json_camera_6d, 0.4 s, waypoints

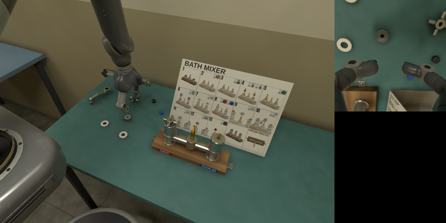R -157 -40 832, 1 66 75, 33 -71 62, 36, tips 0 -31 158, 30 125 157, 0 29 160, -30 124 157. Camera 661, 1 -71 -70
{"arm": {"position": [-0.157, -0.040, 0.832], "rotation": [-0.943, -0.244, 0.228, 0.334, -0.706, 0.624], "gripper": 0.036, "thumb": [0.000, -0.031, 0.158], "index": [0.030, 0.125, 0.157], "middle": [0.000, 0.029, 0.160], "ring": [-0.030, 0.124, 0.157]}}

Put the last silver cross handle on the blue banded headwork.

{"arm": {"position": [-0.169, -0.088, 0.948], "rotation": [-0.990, 0.089, -0.106, -0.137, -0.751, 0.646], "gripper": 0.036, "thumb": [0.000, -0.031, 0.158], "index": [0.030, 0.124, 0.157], "middle": [0.000, 0.028, 0.160], "ring": [-0.030, 0.125, 0.157]}}
